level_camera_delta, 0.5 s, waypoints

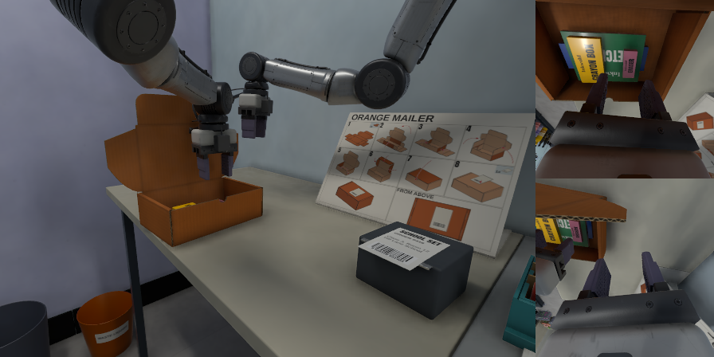R -38 55 786, -4 100 -1, 43 3 90, 50. L -126 141 656, 0 100 2, 80 -1 60, 50. Base. Camera 260, 0 23 97, 100 -1 0

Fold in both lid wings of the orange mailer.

R486468503500439508500 L425427439508570500500 B500500500
